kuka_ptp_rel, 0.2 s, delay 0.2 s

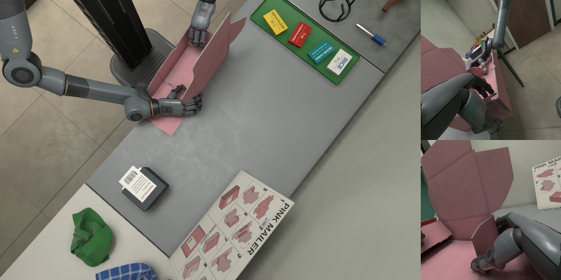R joints 13 47 -61 81 17 26 77, 504 -105 20, 3 85 -53, 94 15 30, 71, tips 30 5 125, 28 94 124, 6 90 125, -17 100 120. L joints 7 61 -52 128 48 -35 -13, 379 96 52, 6 -10 -99, -37 92 -12, 58, tips 17 -12 124, 27 -85 125, 6 -88 125, -17 -93 121. Torso joints 805. Base. Camera 767 -300 1011, -8 11 -99, 77 64 1

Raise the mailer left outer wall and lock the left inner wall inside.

R: GRIP(55.9)
L: PTP_REL {A1 4.00, A2 0.71, A3 -1.85, A4 -1.68, A5 8.72, A6 -0.01, A7 -8.18}
L: GRIP(47.2)
L: SET_thumb({thumb_x 0.0, thumb_y -2.0, thumb_z 0.0})
L: SET_index({index_x -0.1, index_y 0.9, index_z 0.0})
L: SET_middle({middle_x 0.0, middle_y 1.3, middle_z -0.1})
L: SET_ring({ring_x 0.2, ring_y 1.1, ring_z -0.4})
